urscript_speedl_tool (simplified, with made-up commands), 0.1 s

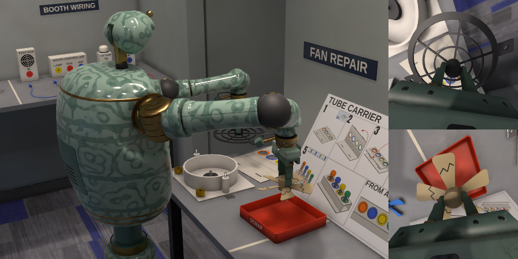R 260 755 1507, 0 100 0, -26 0 97, 40. L 153 773 2021, 0 100 0, 16 0 99, 34. Base. Camera 911, -1 36 93, 100 4 0

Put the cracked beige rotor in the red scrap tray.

right: speedl(in_tool([0.001, -0.006, 0.182, 0.00, 0.00, 0.00]), a=5)
right: rq_move(253)
left: speedl(in_tool([0.000, 0.000, 0.000, 0.00, 0.00, 0.00]), a=5)
left: rq_move(199)
set_base([0.000, 0.000, 0.00])
